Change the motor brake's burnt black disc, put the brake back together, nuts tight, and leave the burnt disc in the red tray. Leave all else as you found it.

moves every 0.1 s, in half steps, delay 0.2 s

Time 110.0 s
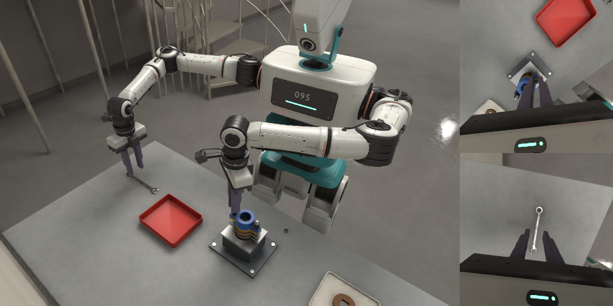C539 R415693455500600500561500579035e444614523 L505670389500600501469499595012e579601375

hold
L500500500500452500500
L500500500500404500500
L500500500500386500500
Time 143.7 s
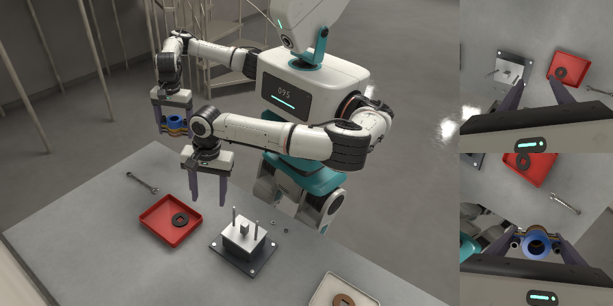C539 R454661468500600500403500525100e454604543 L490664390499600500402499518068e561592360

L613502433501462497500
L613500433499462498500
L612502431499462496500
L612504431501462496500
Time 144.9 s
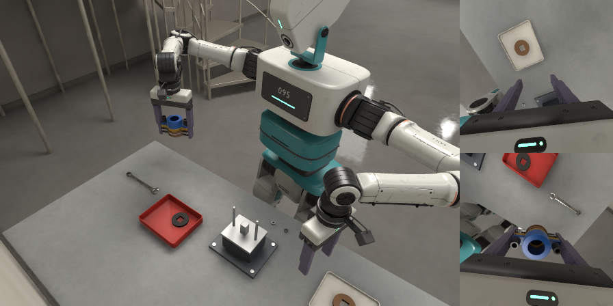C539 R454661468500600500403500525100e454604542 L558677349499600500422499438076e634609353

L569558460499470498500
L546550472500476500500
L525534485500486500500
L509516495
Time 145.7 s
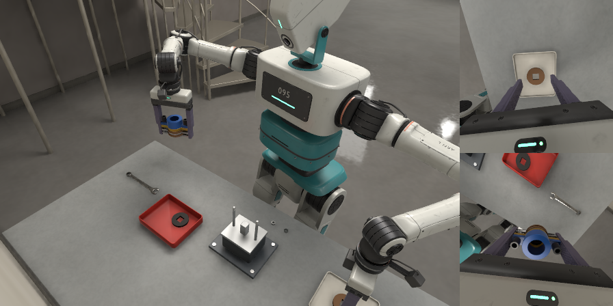C539 R454661468500600500403500525100e454604542 L578696337500600500445500417076e649619362

hold
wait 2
L501516502500508500500
L501534504498514501500
L503540503498512501500
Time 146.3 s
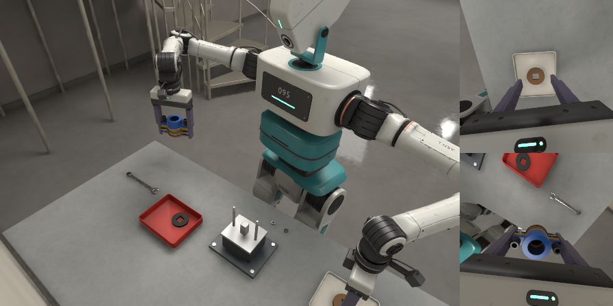C539 R454661468500600500403500525100e454604542 L578696337500600500444500417076e649619362

L503536501500508500500
L502532499
L500528500
L500518500
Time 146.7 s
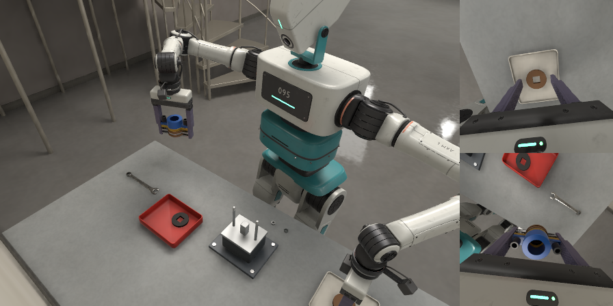C539 R454661468500600500403500525100e454604542 L578704337500600500438500422076e648618361

hold
hold
L503498501500500500460
L502498499500500500460
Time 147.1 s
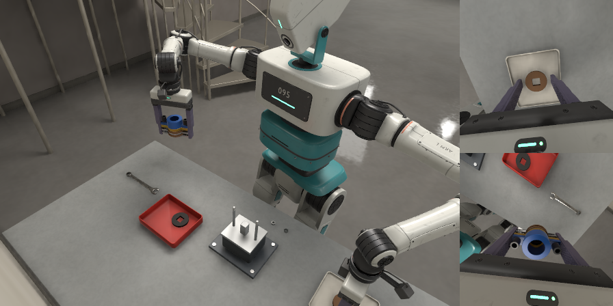C539 R454661468500600500403500525100e454604542 L578707337500600500438500422076e647618360

L500500500500500500460
hold
hold
L502500499500500500460
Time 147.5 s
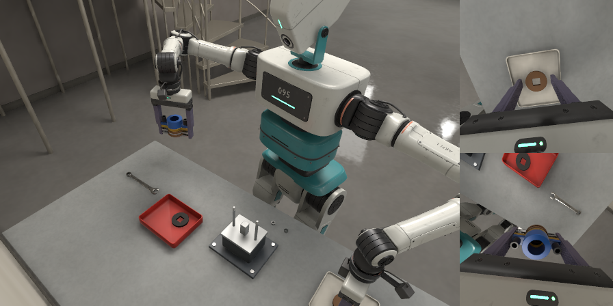C539 R454661468500600500403500525100e454604542 L578707337500600500438500422068e647618360

L502500499500500500490
L500500500500500500490
L500500500500500500490
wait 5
R500494500500514500500 L502476499
R500494500500528500500 L502450499
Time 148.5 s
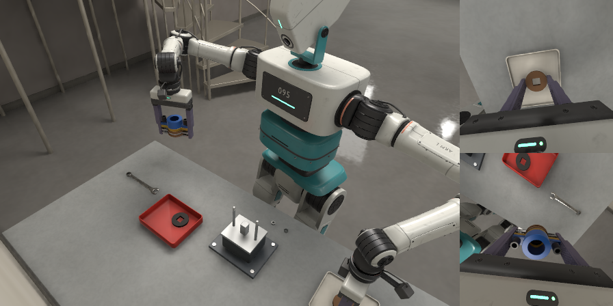C539 R454661468500600500403500525100e454604542 L578707337500600500437500422056e647618360

R500494500500542500500 L501430502
R502494499500552500500 L501420502
R502494499500558500500 L500408500
R502494499500560500500 L500400500
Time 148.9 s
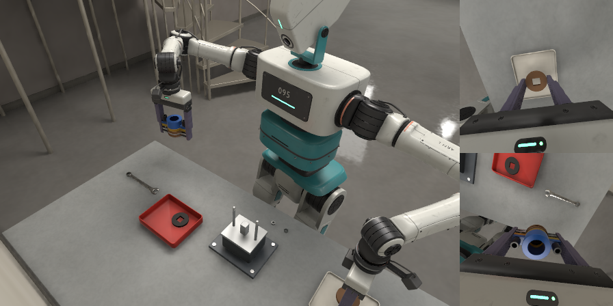C539 R454661468500600500412500548100e454604542 L578695337500600499437499422056e649618362

R500494500500560500500e502492506 L501400502
R500496500500560500500 L501406502
R500494500500560500500 L500424500
R502494499500560500500 L500446500
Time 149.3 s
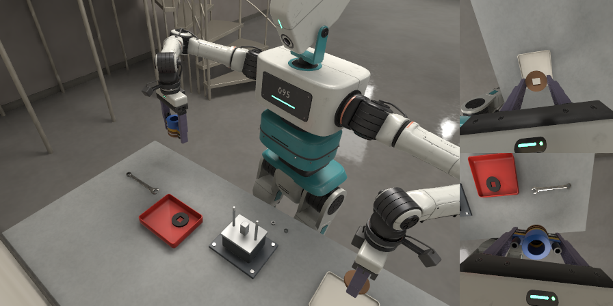C539 R454661468500600500442500582100e454604542 L578674337500600499438499422056e649618362

R502494499500560500500 L500472500
R502494499500560500500e501494504
R500494500498560501500 L502500499
R500494500498560501500
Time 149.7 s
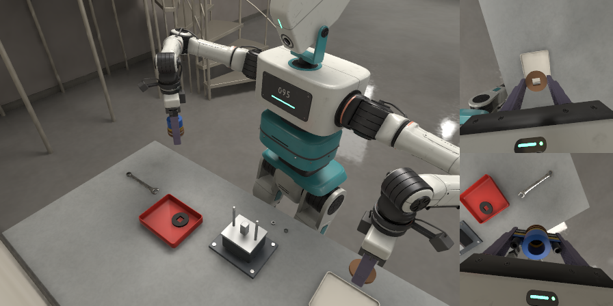C539 R454661468500600500485500599100e454603542 L578664337500600500437500422056e647616360

R503494501500558500500e503492501
R503494501500554500500
R502494499500542500500
R500494500500530500500
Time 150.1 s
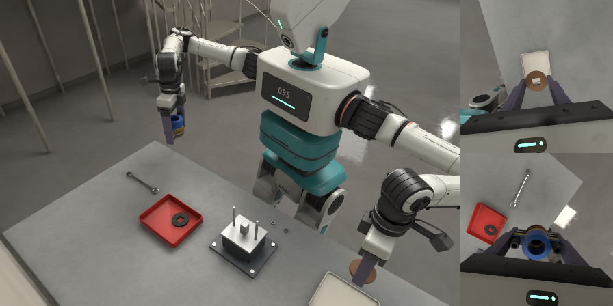C539 R454661468500600500529500596100e454602543 L578664337500600500438500422056e647616360

R500496500500516500500
hold
hold
R500494500500500500500
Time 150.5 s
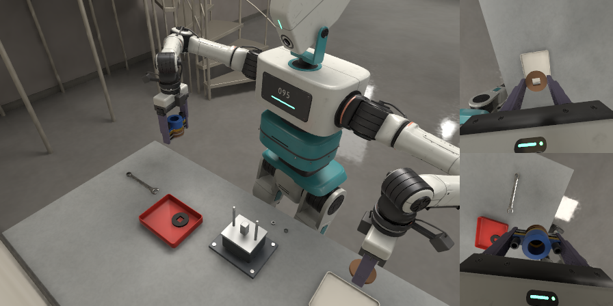C539 R454662468500600500547500588100e454602543 L578664337500600500438500422056e647616360

B500500501
B496500509
B490500525
R504492499 L504500501 B483499542
B478499555
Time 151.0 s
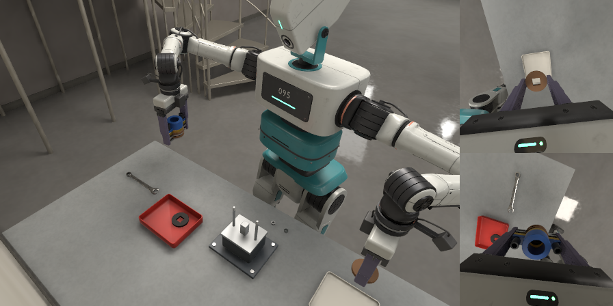C539 R455662466500600500545500589100e454602542 L582664338501600500439500421056e649616361

L504500501 B475499563
B474499566
R502494499 L503498501 B475498563
L501498502 B478498556
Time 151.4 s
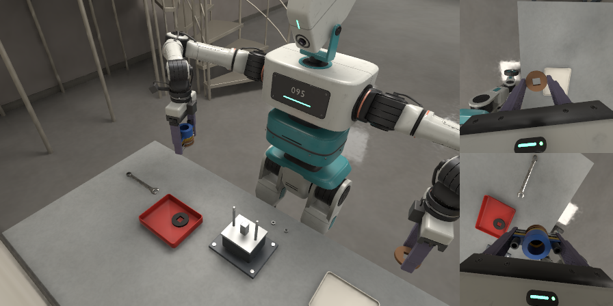C539 R466662452500600500529500596100e452602528 L613664348500600500453500411056e673617381

B483499543
R498496501 L497500499 B490500527
R498496501 B497500511
R496496501 L495500497
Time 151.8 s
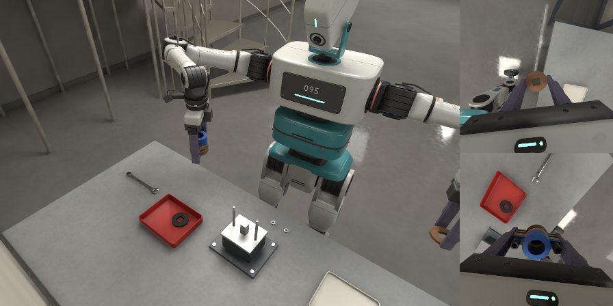C539 R478661442500600500514500599100e453602513 L639664362500600500468500405056e695617406

hold
R501494502
hold
hold
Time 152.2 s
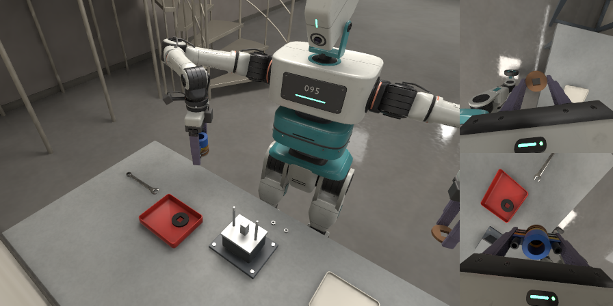C539 R478662442500600500513500599100e452602512 L639664362501600500468500405056e696616408

hold
L496500501
L477500506500502500500
L450498508500504500500
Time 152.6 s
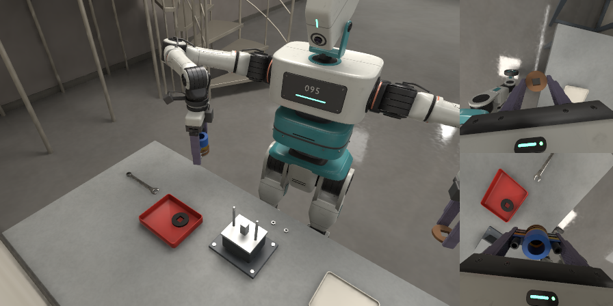C539 R478662442500600500513500599100e452602512 L640664362500600500468500405056e696616408

L422498513500506500500
L402498516500508500500
L392498519501508502500
L390498518501508502500
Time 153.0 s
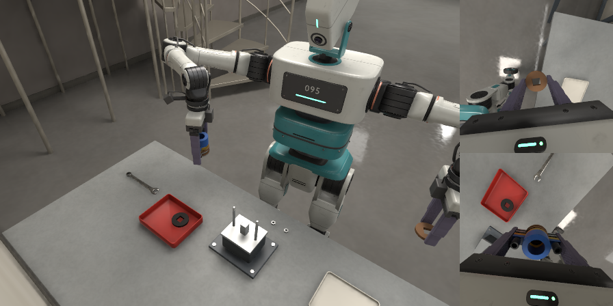C539 R478661442500600500513500599100e452602512 L627664364501600500465500406056e692613402

L390498518501510502500e426464442
L390498518499510503500e417462447
L388496518499508503500e415468453
L391498520501508502500e406472458
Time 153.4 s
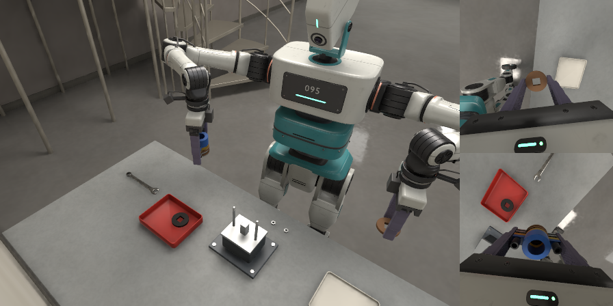C539 R478661442500600500513500599100e452602512 L603664368501600500459501409056e677605388

L391498520501510502500e401478463
L390498518499510503500e398480471
L388498518499508503500e394482478
L388498518501508502500e392484487
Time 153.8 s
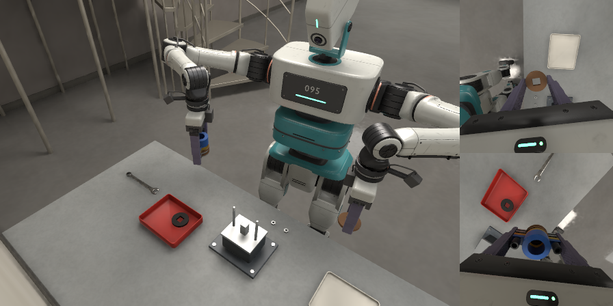C539 R478661442500600500513500599100e452602512 L578663372501600500453501412056e656599378

L388496518501508502500
L390496518499508503500
L389498516499510503500
L389498516499510503500
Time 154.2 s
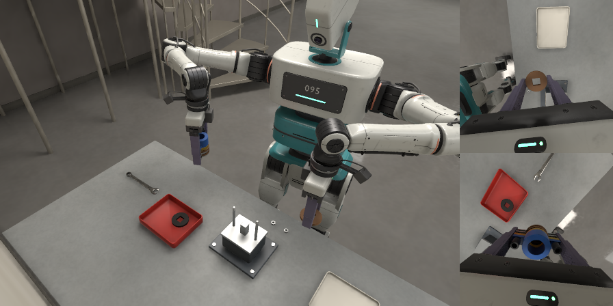C539 R478662442500600500513500599100e452602512 L554663377501600501447501415056e631595375

L389496516499508503500
L392498517499508503500
L398506515499508503500
L407518512499508503500
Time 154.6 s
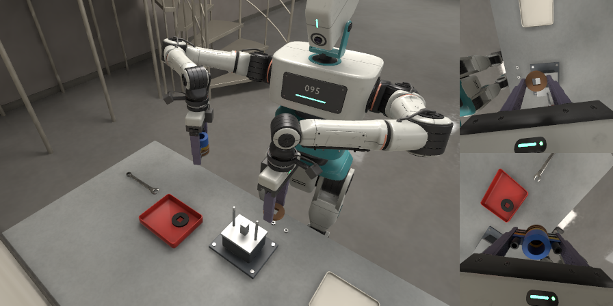C539 R478661442500600500513500599100e452602512 L529663380501600501442501419056e607596379

L443542506
L481560500
L501560496
L503548495
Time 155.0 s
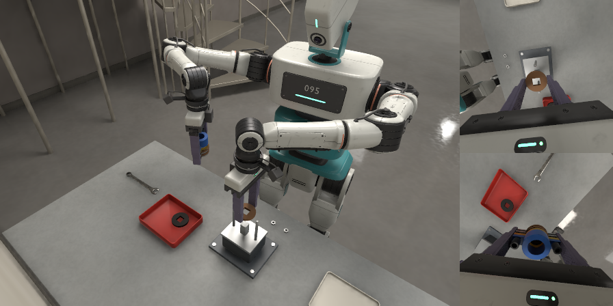C539 R478662442500600500513500599100e452602512 L513669383501600501438501421056e588601387

L502528499
hold
hold
hold
